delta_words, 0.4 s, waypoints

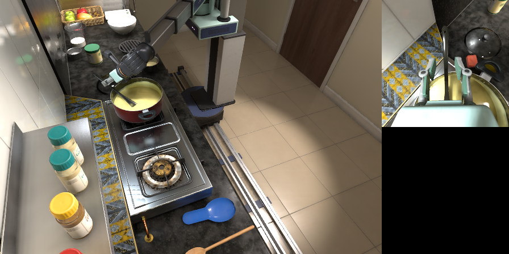R -372 725 965, -68 64 35, 46 0 89, 42. Base. Camera 996, 1 73 68, 100 -1 0

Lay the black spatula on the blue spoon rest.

R left 26 down 25 away 13 tipaway 0 close 6
